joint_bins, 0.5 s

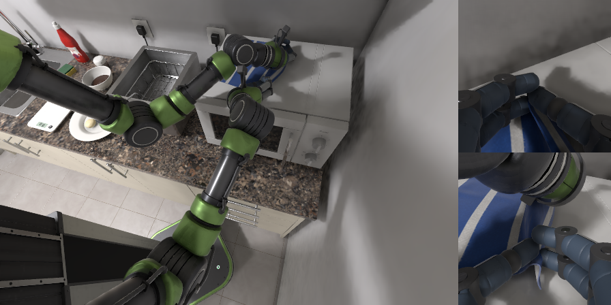R joints -33 13 101 42 -67 45, 594 187 1211, 79 51 -35, 61 -73 32, 0, tips 0 -5 142, 12 6 145, -12 8 145. L joints 3 16 94 17 -49 72, 763 299 1201, 80 50 -34, 41 -86 -29, 0, tips 0 4 141, 12 -5 144, -12 -8 145. Torso joints 823. Camera 320 -214 1669, 15 46 -87, 88 -46 -9

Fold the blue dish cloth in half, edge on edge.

104 141 142 90 109 165 0 128 129 128 128 128 128 128 127 128 143 128 157 148 98 136 0 128 129 129 128 129 127 128 128 129 128
